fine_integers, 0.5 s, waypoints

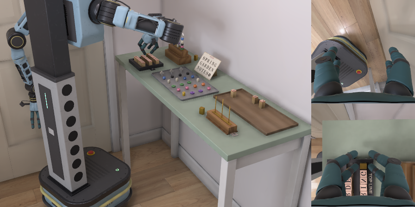R 446 -73 873, 16 44 -88, 94 -34 -1, 23, tips 19 -19 131, 19 20 131, -19 20 131, -19 -20 131. L -46 348 465, 0 0 -100, 70 71 0, 112, tips 19 66 131, 19 -66 131, -19 -66 131, -19 66 131. Base. Camera -991 -1531 1626, 63 62 -47, 69 -72 -1
44563,-7277,87304,-22999,-16038,-5648,2286,1858,-1929,13087,1857,1977,13118,-1857,1964,13102,-1857,-1964,13083,-4575,34794,46511,-11852,-29066,27,11170,1854,6609,13105,1857,-6608,13105,-1857,-6608,13105,-1857,6610,13103,0,0,0

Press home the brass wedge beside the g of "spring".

44523,-7313,86490,-23010,-16039,-5671,1295,1858,-1387,13108,1857,1412,13087,-1857,1482,13085,-1857,-1449,13064,-4572,34789,46499,-11852,-29067,42,11170,1854,6610,13104,1857,-6608,13104,-1857,-6608,13104,-1857,6613,13102,1,0,0
